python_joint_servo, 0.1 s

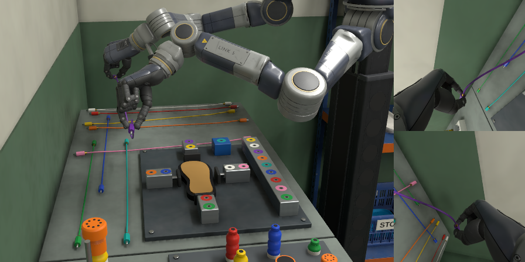R joints 31 77 -77 83 22 -97 36, 616 -265 211, 0 -57 -82, 99 -12 9, 2, tips 13 36 124, 16 59 125, 7 45 62, -10 43 56, -22 42 51. L joints 19 71 -66 75 18 -80 15, 679 155 212, 26 51 -82, -94 32 -9, 1, tips 16 -35 124, 16 -58 125, 7 -45 63, -10 -43 56, -22 -42 51. Torso joints 592. Base. Camera 921 1118 593, -36 -85 -38, -92 39 0
right.servo_j([0.548, 1.340, -1.344, 1.449, 0.376, -1.685, 0.637])
right.gripper.move(0.002)
right.move_thumb(0.013, 0.036, 0.124)
right.move_index(0.016, 0.059, 0.125)
right.move_middle(0.007, 0.045, 0.062)
right.move_ring(-0.010, 0.043, 0.056)
right.move_little(-0.022, 0.042, 0.051)
left.servo_j([0.336, 1.237, -1.144, 1.302, 0.309, -1.389, 0.262])
left.gripper.move(0.001)
left.move_thumb(0.016, -0.035, 0.124)
left.move_index(0.016, -0.058, 0.125)
left.move_middle(0.007, -0.045, 0.063)
left.move_ring(-0.010, -0.043, 0.056)
left.move_little(-0.022, -0.042, 0.051)
torso.move(0.592)
base.move(0.000, 0.000, 0.000)

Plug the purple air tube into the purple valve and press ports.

right.servo_j([0.618, 1.329, -1.268, 1.533, 0.470, -1.621, 0.583])
right.gripper.move(0.000)
right.move_thumb(0.015, 0.044, 0.121)
right.move_index(0.018, 0.050, 0.123)
right.move_ring(-0.010, 0.043, 0.055)
right.move_little(-0.021, 0.042, 0.051)
left.servo_j([0.382, 1.223, -1.075, 1.397, 0.433, -1.422, 0.216])
left.gripper.move(0.000)
left.move_thumb(0.017, -0.054, 0.118)
left.move_index(0.019, -0.040, 0.118)
torso.move(0.591)
